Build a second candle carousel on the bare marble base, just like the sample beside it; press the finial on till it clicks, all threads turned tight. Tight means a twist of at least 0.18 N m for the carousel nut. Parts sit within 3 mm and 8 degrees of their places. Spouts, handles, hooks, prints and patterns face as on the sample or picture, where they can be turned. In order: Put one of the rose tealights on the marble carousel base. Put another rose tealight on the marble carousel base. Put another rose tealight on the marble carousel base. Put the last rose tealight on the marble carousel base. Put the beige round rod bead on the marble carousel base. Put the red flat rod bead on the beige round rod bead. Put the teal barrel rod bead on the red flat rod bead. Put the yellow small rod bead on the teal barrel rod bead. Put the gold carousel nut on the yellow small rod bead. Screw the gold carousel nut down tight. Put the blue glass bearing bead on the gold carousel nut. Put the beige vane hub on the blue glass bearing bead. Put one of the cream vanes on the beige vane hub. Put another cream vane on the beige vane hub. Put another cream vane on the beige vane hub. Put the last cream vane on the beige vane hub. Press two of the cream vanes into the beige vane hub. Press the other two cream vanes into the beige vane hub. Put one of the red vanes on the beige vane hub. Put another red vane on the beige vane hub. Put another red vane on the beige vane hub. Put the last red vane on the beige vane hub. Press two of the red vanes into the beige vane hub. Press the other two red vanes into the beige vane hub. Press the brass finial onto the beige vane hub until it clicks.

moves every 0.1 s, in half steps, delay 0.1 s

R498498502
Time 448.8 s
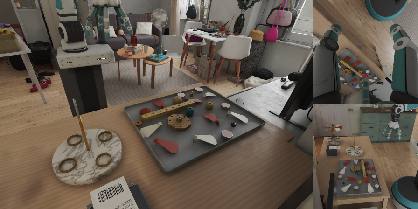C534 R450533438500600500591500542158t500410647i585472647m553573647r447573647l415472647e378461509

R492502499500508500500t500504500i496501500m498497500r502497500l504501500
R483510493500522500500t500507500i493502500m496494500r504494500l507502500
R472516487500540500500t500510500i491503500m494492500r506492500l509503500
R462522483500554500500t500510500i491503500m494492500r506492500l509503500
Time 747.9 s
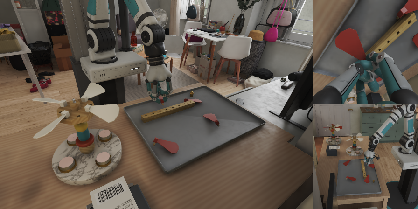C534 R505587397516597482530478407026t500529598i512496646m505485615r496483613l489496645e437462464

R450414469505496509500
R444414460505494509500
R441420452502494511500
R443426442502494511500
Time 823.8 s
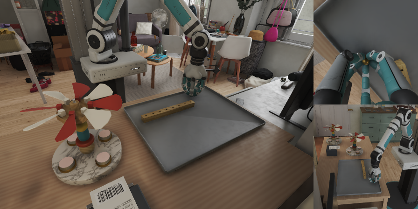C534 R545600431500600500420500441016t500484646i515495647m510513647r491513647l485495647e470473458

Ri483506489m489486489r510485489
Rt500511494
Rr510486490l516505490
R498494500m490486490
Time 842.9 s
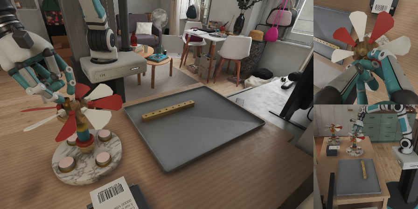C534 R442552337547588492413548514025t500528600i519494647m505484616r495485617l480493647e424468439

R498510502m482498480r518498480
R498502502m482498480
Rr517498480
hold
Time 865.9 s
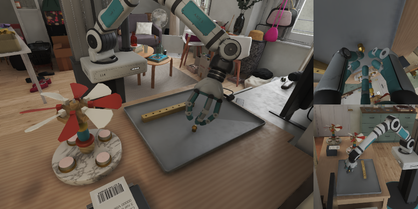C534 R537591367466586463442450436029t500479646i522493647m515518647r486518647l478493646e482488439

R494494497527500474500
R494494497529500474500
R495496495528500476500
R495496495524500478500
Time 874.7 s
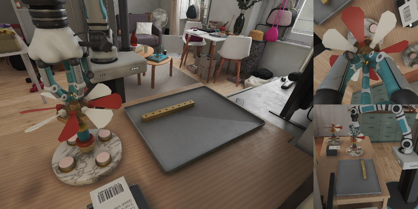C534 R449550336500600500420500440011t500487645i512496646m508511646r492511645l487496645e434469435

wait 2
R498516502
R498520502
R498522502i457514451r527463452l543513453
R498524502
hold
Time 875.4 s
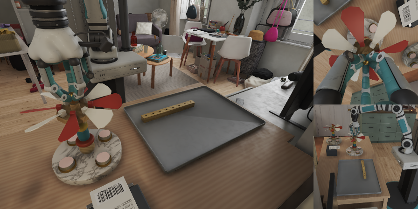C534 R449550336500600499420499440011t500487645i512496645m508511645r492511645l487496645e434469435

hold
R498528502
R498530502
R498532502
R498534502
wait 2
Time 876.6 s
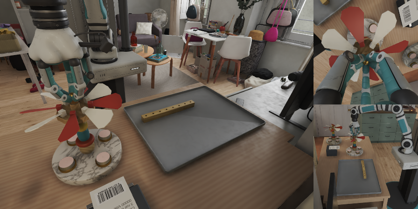C534 R449550336500600500420499440011t500487645i512496645m508511645r492511645l487496645e434470435

R498498502
R498496502
R498494502
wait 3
R498498502t500519488i474509480m483477480r516477480l526508481
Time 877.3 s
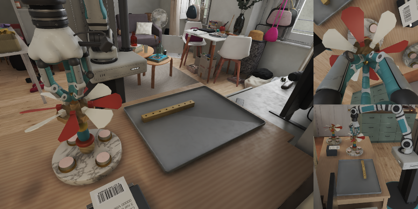C534 R449550336500600500420500441010t500488644i512496645m508510645r493511645l488496645e434470435

R498500502t500499500i500500501m500500501r500500501l500500501
Ri501500500m500501500r500501500l499500500
Rm500500499r500500499
Rt500500499i500500499m500500499r500500499l500500499
Rt500500499i500500499m500500499r500500499l500500499
Rt500496499i504499499m503504499r497504499l496499499
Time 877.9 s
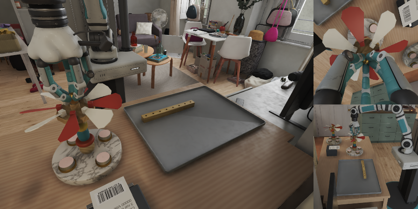C534 R449550336500600500420500440015t500485645i515495646m510512646r491513646l485495645e434470435

R500500502500502500500t500489501i510497500m506509500r493509500l490497500
R500494502500508500500t500486502i514496500m507511501r492511501l487496501
R498486502500516500500t500492502i509497501m505507501r495507501l491497502
R498484502500526500500
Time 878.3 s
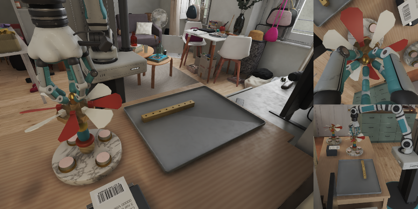C534 R449549336500600500417500444037t500473646i525492645m515521646r485521646l476492645e434470435

R500486502500534500500
R500486502498536500500
R498486502498536500500
R498490502500536498500
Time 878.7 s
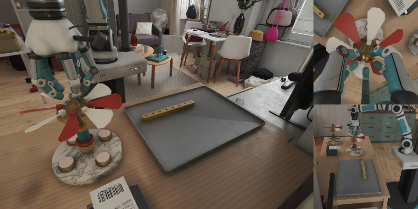C534 R449546336500600500406500467040t500472647i527491646m517522646r484523646l473491646e434469436

R500496502500536498500
R500500502500534500500
R500498502500532500500
R498498502500526500500
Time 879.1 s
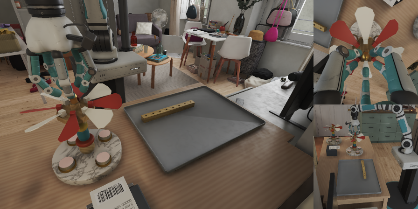C534 R449546336500600500400500493040t500472647i527491646m517522646r484523646l473491647e434469436

R498498502500518500500
R500500502500510500500
hold
hold
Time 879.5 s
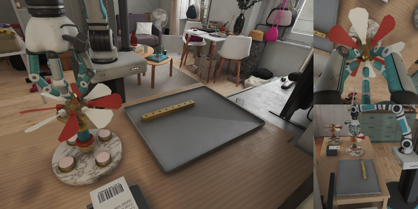C534 R449546336500600500400500505040t500472647i527491646m517522646r484523646l473491647e434469436

R498498502
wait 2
Rt500475500i506498501m510514501r489514501l484495501
Rt500460502m516523505r483523505l473491505
Rt500455500m516523504r483523504l473491504
Rt500458493m517524501r483523501l472491501
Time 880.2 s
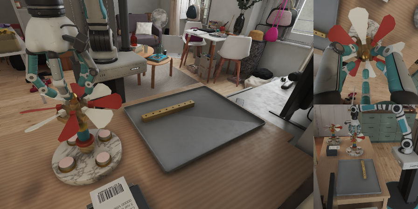C534 R449546336500600500400500505074t500450648i531490647m525534649r475534648l460487649e434469436

Rt500465490i501500500m517524497r483524497l472491497
Rt500473490m517524495r483524495l472491495
Rt500483492m517523491r483523491l473491491
Rt500486493m517522488r483522488l473491488
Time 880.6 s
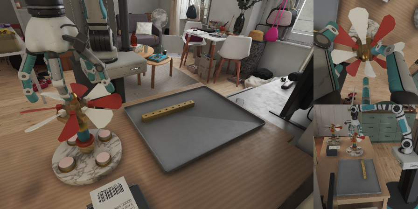C534 R449546336500600500400500505155t500401640i533489647m546563649r454564648l425476649e434469436

Rt500489494m515521487r485521487l474492486
Rt500492495m511515490r489515490l482494489
Rm506509493r494508493l491497493
Rt500500499r498503497
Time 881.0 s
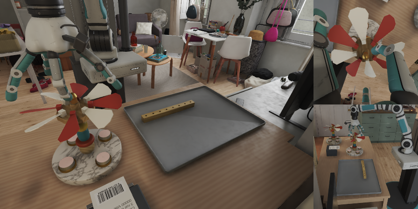C534 R449546336500600500400500505158t500385632i533489647m565589635r435589635l394466635e434469436

Rt500517512m502503497r498503497l497499497
Rt500503502m502503497r498503497l497499497
Rt500497498
hold
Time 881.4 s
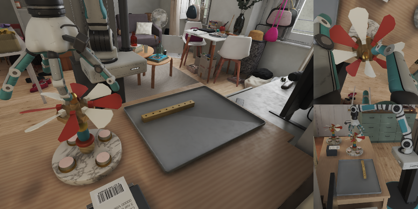C534 R449546336500600500400500505158t500393638i533489647m568594631r432593631l390464630e434469436

Rt500497497
hold
hold
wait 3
R497522504
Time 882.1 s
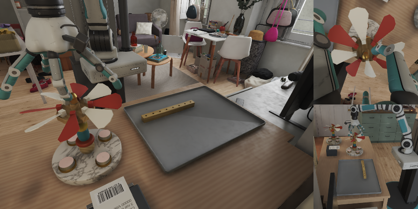C534 R449546336500600500400500505158t500386631i533489647m568594630r431594630l390464630e434469436

R497544506
R497538504
R500520502
R500510502
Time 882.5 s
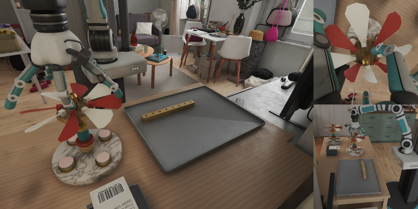C534 R449553337500600500400500505158t500386631i533489647m568594630r431594630l390464630e434470435

R498510502
R497510504
R497510506i503499500
R499508504502502500500i504499501
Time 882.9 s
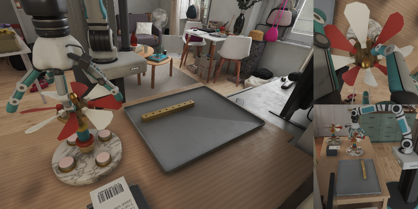C534 R449554336500600499400500505158t500386631i531490646m568594630r431594630l390464630e434469435

R499506504502506500500i505498502
R497502504502508500500i506498504
R497500504502508500500i506498505
R498498502i505499504
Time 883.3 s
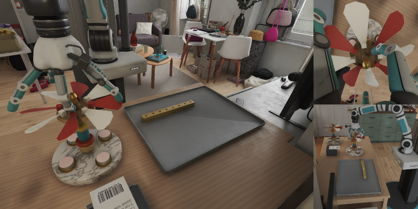C534 R449554337500600499400501509158t500386631i533489646m568594630r431594630l390464630e434469436

R498494502i505500504
R498486500i505500502
R498482502502502500500i503501500
R500486502i498501497
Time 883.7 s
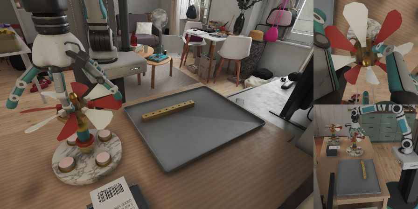C534 R449552337500600499401500510158t500386631i537488650m568594630r431594630l390464630e434469436

Ri496501497
Ri497500498
hold
R502498502
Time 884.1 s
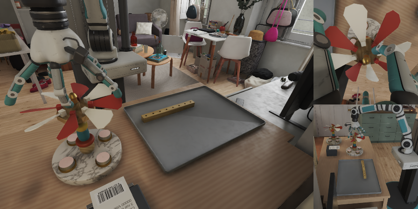C534 R449551337500600500401500511158t500386631i534490647m568594630r431594630l390464630e434469436

R516502501
R531506499
R524512500
R508514501
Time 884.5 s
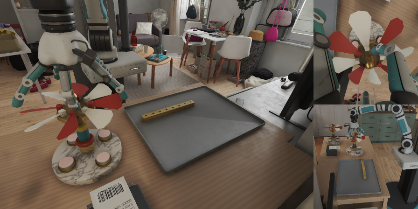C534 R453552336500600500401500511158t500386631i533489647m568594630r431594630l390464630e435470435

R498512502
R498510502
R494506501
R492502499
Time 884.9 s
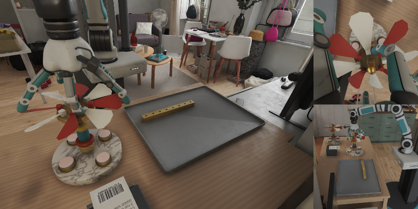C534 R454555337500600500401500511158t500386631i533489647m568594630r431594630l390464630e435470434

hold
R498496502
R500490502
R500484502
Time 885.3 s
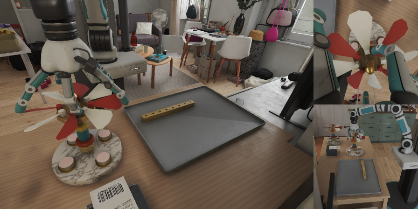C534 R453555336500600500401500511158t500386631i533489647m568594630r431594630l390464630e435470434

R500478502
R500476502
R500484502
hold
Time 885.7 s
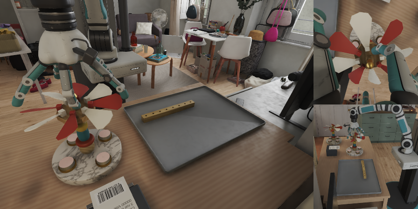C534 R453551336500600500401500511158t500386631i533489647m568594630r431594630l390464630e435470435

hold
R498506502
R500512502
R500514502
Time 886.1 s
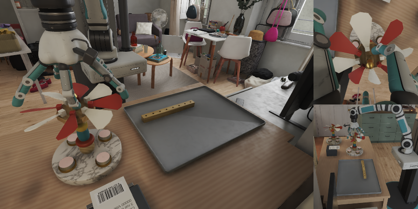C534 R453552336500600500401500511158t500386631i533489647m568594630r431594630l390464630e435470435

R500512502
R498512502
R498510502
R496506501
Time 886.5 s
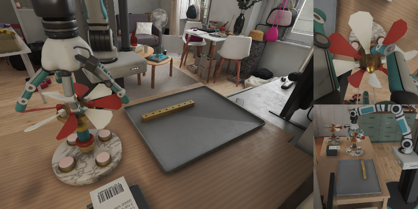C534 R453555336500600500401500511158t500386631i533489647m568594630r431594630l390464630e435470434

R494502501
hold
R498496502
R500490502
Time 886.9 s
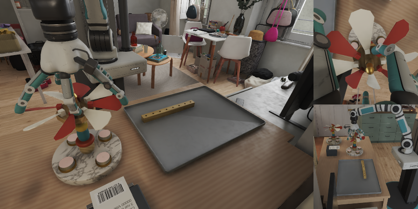C534 R452556336500600500401500511158t500386631i533489647m568594630r431594630l390464630e435470434

R502484502
R502478502
R500476502
R498484502
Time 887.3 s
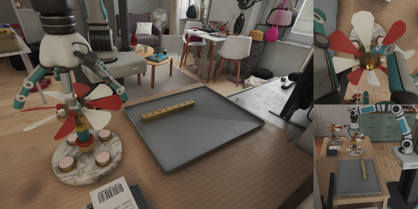C534 R453552336500600500401500511158t500386631i533489647m568594630r431594630l390464630e435470435

hold
hold
R498472500
R498446502
